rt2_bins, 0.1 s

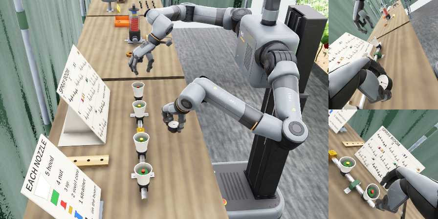R 588 -31 1039, 0 -1 -100, 97 23 0, 40, tips 17 19 123, 26 75 125, 6 75 124, -13 40 66. L 472 270 947, -1 0 -100, -52 85 0, 42, tips 16 -17 124, 26 -75 125, 6 -76 125, -13 -42 57. Base. Camera 622 1250 1716, -9 -81 -57, -100 9 2

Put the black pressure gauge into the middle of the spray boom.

0 128 128 128 128 128 128 148 128 128 128 128 128 128 128 128 128 128 128 128 136 127 132 128 127 142 183 128 128 128 128 128 128 128 128 128 128 128 128 128 128 128
